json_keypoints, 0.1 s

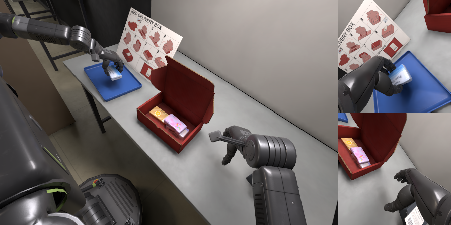R 474 -292 163, 0 0 -100, 87 49 0, 84, tips 15 -3 124, 21 96 125, 4 96 125, -12 96 121, -28 97 106. L 442 351 93, 2 7 -100, -98 19 0, 44, tips 15 -16 125, 21 -76 126, 4 -75 126, -13 -70 122, -27 -71 109. Base. Camera 130 -290 635, 50 38 -78, 71 -70 11
{"right": {"points": [474.6, -291.8, 283.3, 428.6, -317.3, 163.6, 519.6, -266.7, 163.1], "thumb": [14.7, -2.7, 124.3], "index": [21.2, 96.5, 125.2], "middle": [4.1, 96.4, 125.3], "ring": [-12.2, 96.5, 121.4], "little": [-27.9, 97.0, 106.2]}, "left": {"points": [440.2, 342.7, 213.0, 410.4, 356.8, 93.2, 473.7, 344.5, 93.3], "thumb": [15.5, -15.9, 124.8], "index": [20.9, -75.8, 125.9], "middle": [4.3, -74.9, 125.7], "ring": [-12.7, -70.4, 122.2], "little": [-27.3, -71.4, 109.3]}, "base": [0.0, 0.0, 0.000]}

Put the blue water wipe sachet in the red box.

{"right": {"points": [474.5, -291.7, 283.4, 428.5, -317.2, 163.6, 519.4, -266.6, 163.1], "thumb": [15.1, -2.1, 124.3], "middle": [3.9, 95.5, 125.4], "ring": [-12.2, 96.7, 121.4], "little": [-27.6, 97.1, 106.4]}, "left": {"points": [440.5, 342.9, 213.0, 412.5, 356.6, 93.2, 472.0, 345.0, 93.3], "thumb": [14.8, -18.3, 124.6], "index": [20.9, -73.8, 125.4], "middle": [4.3, -74.6, 125.6], "ring": [-12.7, -69.2, 122.0], "little": [-27.3, -71.3, 109.3]}}
